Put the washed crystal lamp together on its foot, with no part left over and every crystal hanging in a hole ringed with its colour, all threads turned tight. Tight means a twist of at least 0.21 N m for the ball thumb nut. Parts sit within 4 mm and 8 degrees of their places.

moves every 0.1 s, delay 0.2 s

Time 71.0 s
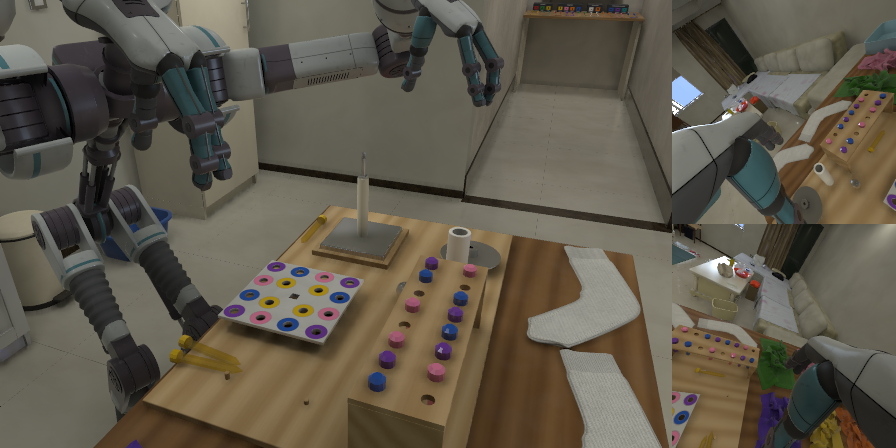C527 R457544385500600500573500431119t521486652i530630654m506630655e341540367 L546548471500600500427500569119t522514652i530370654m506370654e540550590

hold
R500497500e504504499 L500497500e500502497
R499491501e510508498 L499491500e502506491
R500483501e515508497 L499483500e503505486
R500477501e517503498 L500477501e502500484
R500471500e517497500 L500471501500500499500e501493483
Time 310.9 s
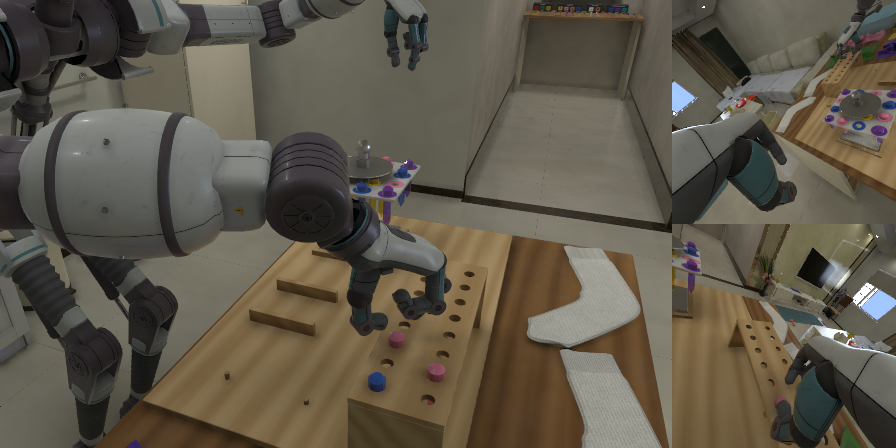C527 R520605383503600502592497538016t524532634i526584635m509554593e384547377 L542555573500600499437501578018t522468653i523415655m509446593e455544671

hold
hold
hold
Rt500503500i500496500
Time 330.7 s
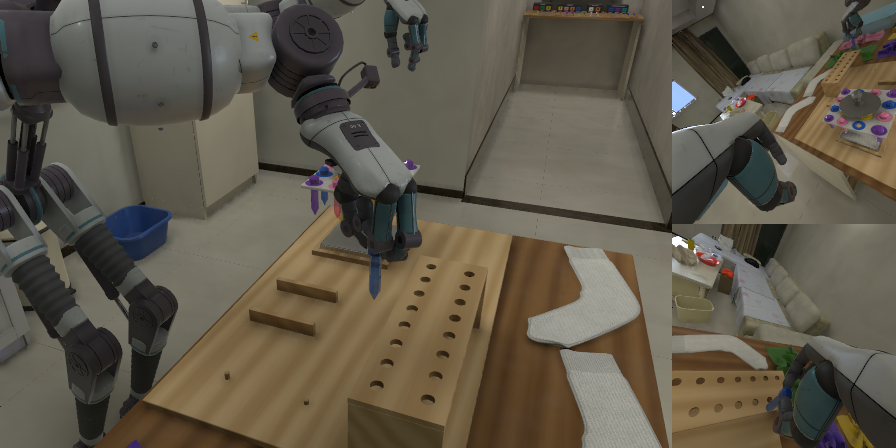C527 R512575393502600496558496419006t524538633i527574636m509555580e386518378 L542555573500600499437501578018t522468653i523415655m509446593e455544671

R503482567501484500500e513490509
R502484567501484500500e516491511
R502484567501483501500e517491512
R502486568501483501500e520493514
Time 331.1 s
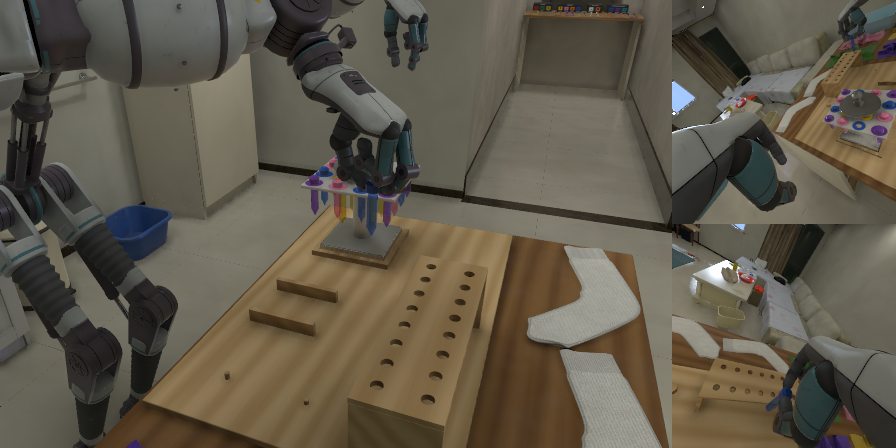C527 R513567419503600497574496433006t524538633i527574636m509556578e392513382 L542555573500600499437501578018t522468653i523415655m509446593e455544671

R502486567501483500500e520491515
R502488567501483500500e522492517
R502490567500483500500e523494518
R502492568500483500500e526496521
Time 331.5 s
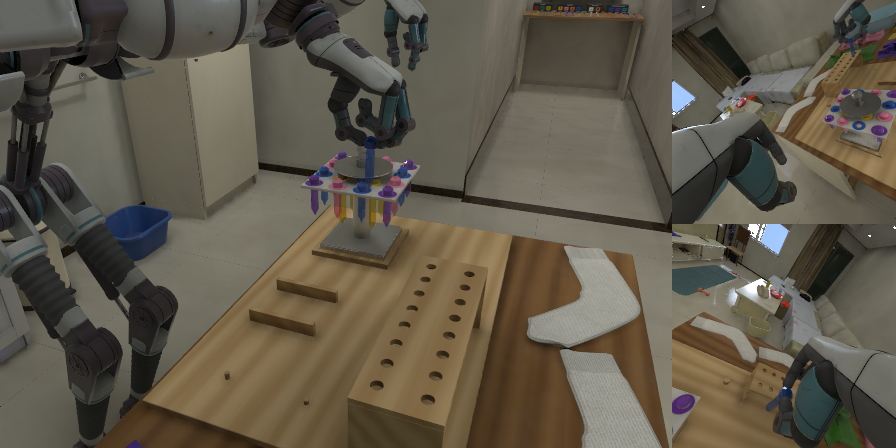C527 R514561446503600498588497453006t524538633i527574636m509556578e400510388 L542555573500600499437501578018t522468653i523415655m509446593e455544671

R502492569501483500500e525494522
R502495569501483500500e526495524
R501499568501484500500e527497526
R502502568501485500500e529500529
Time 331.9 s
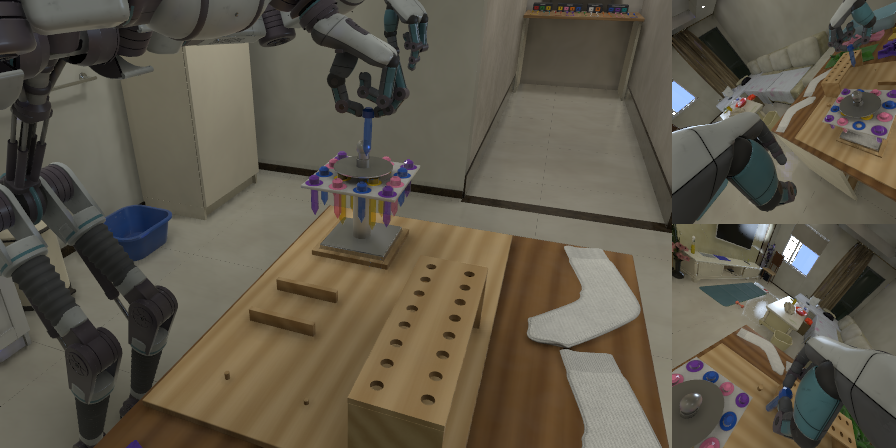C527 R515558474503600498597497475006t524538633i527574636m509556578e411508397 L542555573500600499437501578018t522468653i523415655m509446593e455544671

R502506567501485500500e530504531
R502515566501485500500e528509529
R502522561501486500500e527513529
R501536547501488500500e522520522
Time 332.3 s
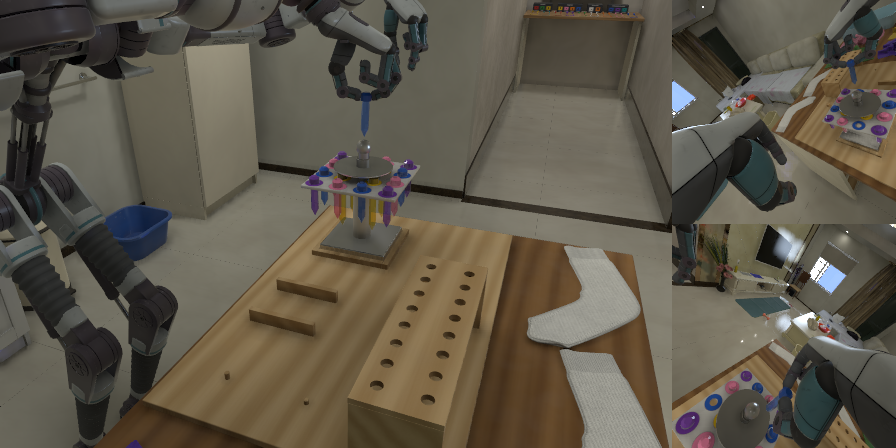C527 R516559501503600499600497496006t524538633i527574636m509556578e422508409 L542555573500600499437501578018t522468653i523415655m509446593e455544671

R501541531501490500500
R500537515501494500500
R500526504501497499500
R499512500
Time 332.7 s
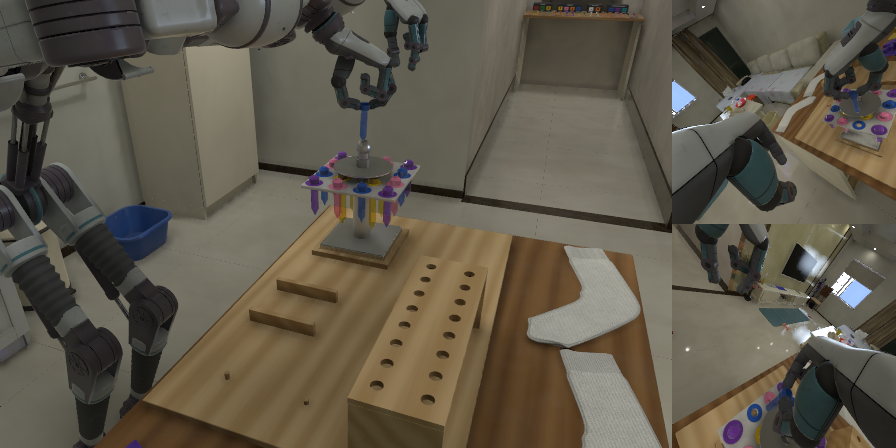C527 R516573519502600500599498512006t524538633i527574636m509556578e430517416 L542555574500600499437501578018t522468653i523415655m509446593e455545671

hold
R500499500500500500500
hold
hold
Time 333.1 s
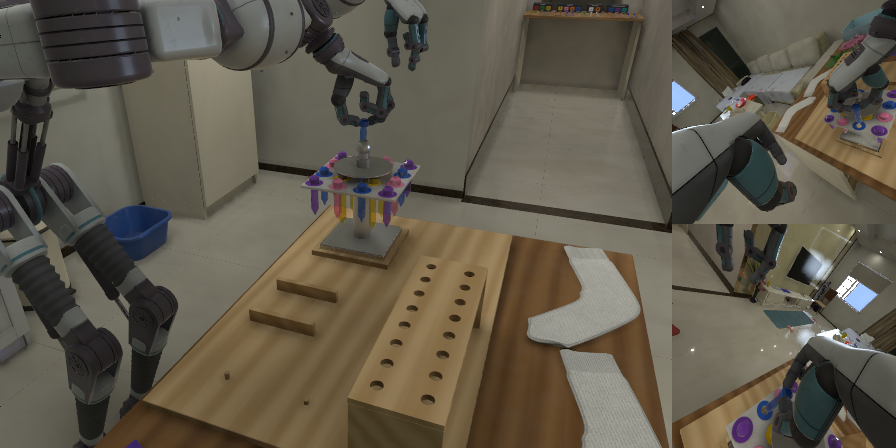C527 R516578519503600500599497513006t524538633i527574636m509556578e429519416 L542555573500600499437501578018t522468653i523415655m509446593e455545671

R501506500
R502514500
R501524501e502511501
R500530500e502514501
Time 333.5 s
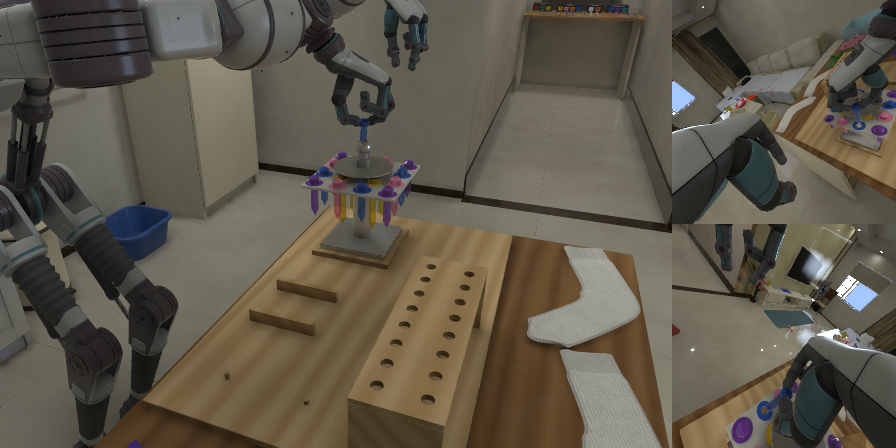C527 R517579519503600500599497513006t524538633i527574636m509556578e430521416 L542555573500600499437501578018t522468653i523415655m509446593e455545671

R500533500e502515501
R499532500
R499525500
R499516500
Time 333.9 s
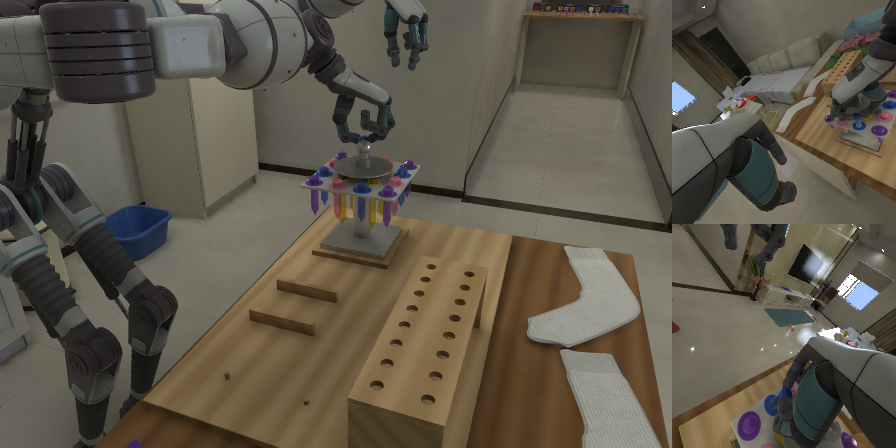C527 R517591519503600500599497513006t524538633i527574636m509556578e431527416 L542555573500600499437501578018t522468653i523415655m509446593e455544671

R500508500t502506498i501493496
hold
hold
R500499500t501505499i501495498
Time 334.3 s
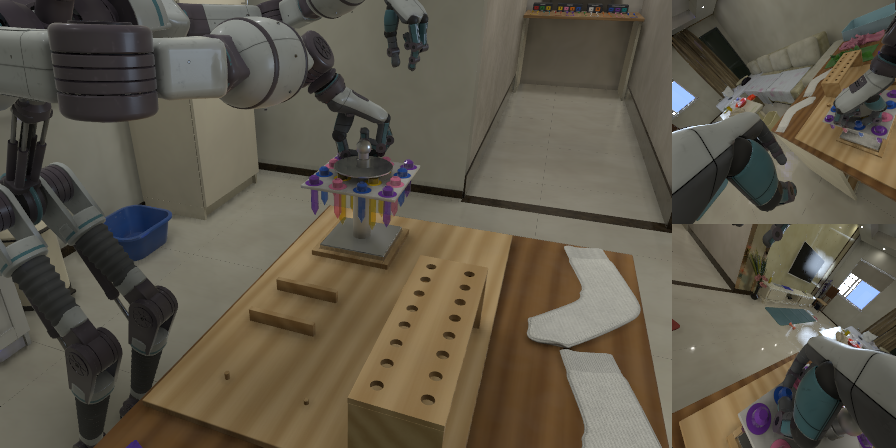C527 R517597519503600500599497513007t524538633i527574635m509556578e431530416 L542555573500600499437501578018t522468653i523415655m509446593e455544671

Rt500502499i500498499
R500498500t499500500i500501500
R500497500t500499500
R500492500i500501500
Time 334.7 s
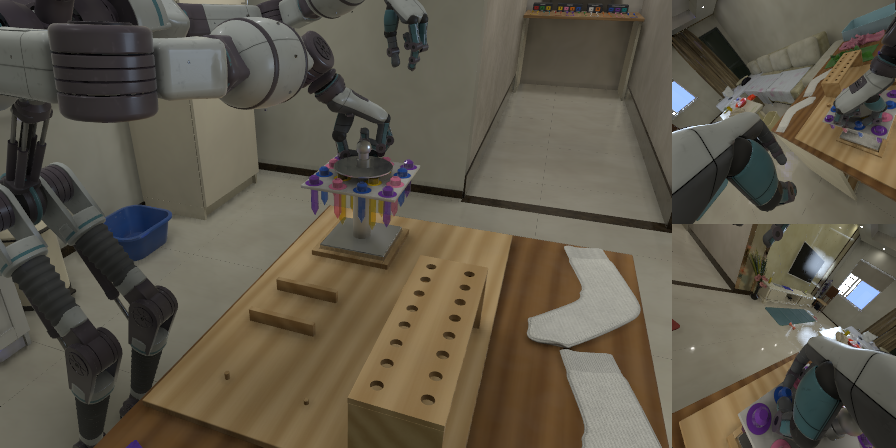C527 R517597519503600500599497513007t525537633i527574635m509556578e431530416 L542555573500600499437501578018t522468653i523415655m509446593e455544671

R499485499t500499500
R497471495t500497500i500503500e496482496
R493460489t500492501i499509499m500499504e490475489
R485455478t500490501i498512499m500498509e482472480
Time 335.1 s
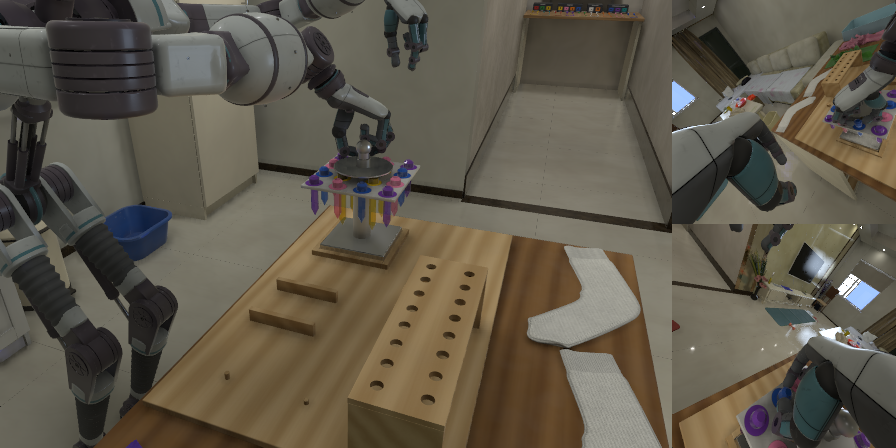C527 R516593519503600500599497513010t524536633i527576636m509556578e430526415 L542555573500600499437501578018t522468653i523415655m509446593e455544671

R478457468t500490501i498512500m500498509e473475470
R473461461t500495499m500499509e467478465
R472463458t500499499m500500506e464481464
R472470461e464487467
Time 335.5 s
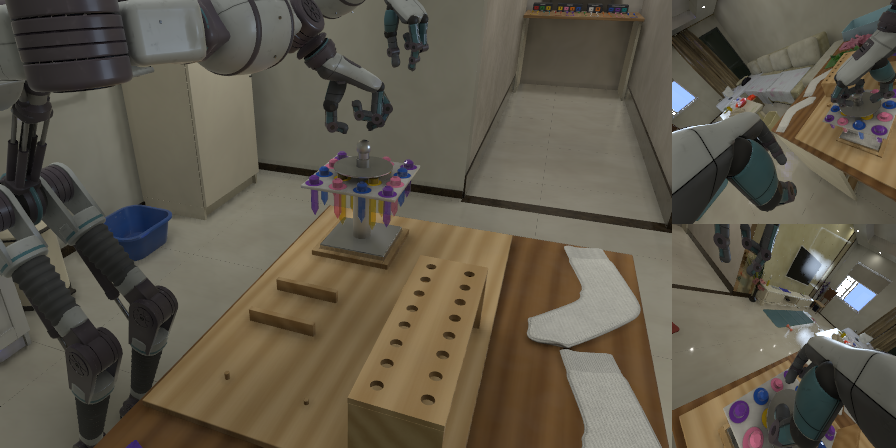C527 R510575510504600500599496513026t524525634i525589635m509554587e420516405 L542555573500600499437501578018t522468653i523415655m509446593e455544671

R476475466t500501500m500501502e467488472
R482484475t500501500
R490489484
R495497493
